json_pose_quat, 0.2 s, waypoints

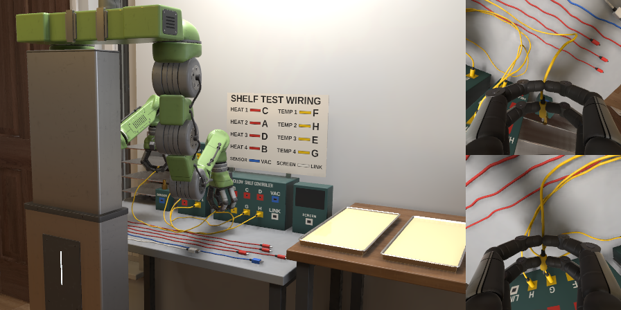R 468 -125 879, 7 -5 -100, 39 92 -2, 0, tips 19 -7 131, 18 6 131, -18 11 130, -18 -11 130. L 460 161 995, 8 5 -100, -40 92 1, 0, tips 18 7 130, 18 -6 130, -18 -11 130, -18 11 129. Base. Camera -1123 -1035 1351, 87 47 -14, 48 -88 1
{"right": {"position": [0.468, -0.125, 0.879], "rotation": [0.040, 0.198, 0.979, -0.017], "gripper": 0.000, "thumb": [0.019, -0.007, 0.131], "index": [0.018, 0.006, 0.131], "middle": [-0.018, 0.011, 0.130], "ring": [-0.018, -0.011, 0.130]}, "left": {"position": [0.460, 0.161, 0.995], "rotation": [0.044, -0.205, 0.978, 0.015], "gripper": 0.000, "thumb": [0.018, 0.007, 0.130], "index": [0.018, -0.006, 0.130], "middle": [-0.018, -0.011, 0.130], "ring": [-0.018, 0.011, 0.129]}, "base": [0.000, 0.000, 0.000]}

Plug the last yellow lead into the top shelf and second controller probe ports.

{"right": {"position": [0.508, -0.105, 0.858], "rotation": [0.055, 0.066, 0.996, -0.004], "thumb": [0.019, 0.002, 0.125], "index": [0.018, -0.009, 0.121], "middle": [-0.018, -0.002, 0.122], "ring": [-0.018, 0.002, 0.123]}, "left": {"position": [0.497, 0.083, 1.038], "rotation": [0.057, -0.058, 0.997, 0.000], "thumb": [0.018, -0.002, 0.124], "index": [0.018, 0.009, 0.121], "middle": [-0.018, 0.002, 0.122], "ring": [-0.018, -0.003, 0.122]}}
